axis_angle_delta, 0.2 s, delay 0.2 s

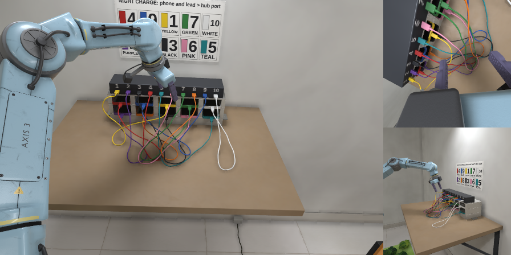R 734 119 229, 38 -8 -92, -50 -85 -14, 72. Camera 15 -242 609, 78 27 -56, 36 -93 5

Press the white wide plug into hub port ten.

position: -8.3 -3.3 2.3; rotation: -0.10 0.45 0.89 14.8
